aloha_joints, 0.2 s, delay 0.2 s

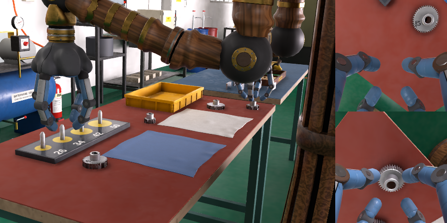R joints 37 -1 29 98 1 -97 -156, 259 -654 57, 0 0 -100, 0 100 0, 54, tips 0 -37 179, 37 0 179, 0 37 179, -37 0 179. L joints 18 -4 -6 115 0 -111 77, 482 326 156, 0 0 -100, 0 -100 0, 54, tips 0 37 179, 37 0 179, 0 -37 179, -37 0 179. Torso joints 600. Base. Camera -106 1048 424, 40 -88 -26, -91 -42 4
[0.315, -0.071, -0.098, 2.011, -0.007, -1.941, 1.352, 0.27, 0.000, 0.037, 0.179, 0.037, 0.000, 0.179, 0.000, -0.037, 0.179, -0.037, 0.000, 0.179, 0.648, -0.017, 0.510, 1.713, 0.009, -1.698, -2.727, 0.28, 0.000, -0.037, 0.179, 0.037, 0.000, 0.179, 0.000, 0.037, 0.179, -0.037, 0.000, 0.179, 0.600, 0.000, 0.000, 0.000]

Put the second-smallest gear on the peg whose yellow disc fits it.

[0.315, -0.071, -0.099, 2.011, -0.007, -1.941, 1.352, 0.27, 0.000, 0.037, 0.179, 0.037, 0.000, 0.179, 0.000, -0.037, 0.179, -0.037, 0.000, 0.179, 0.645, -0.019, 0.508, 1.692, 0.009, -1.675, -2.722, 0.23, 0.000, -0.032, 0.179, 0.032, 0.000, 0.179, 0.000, 0.032, 0.179, -0.032, 0.000, 0.179, 0.600, 0.000, 0.000, 0.000]
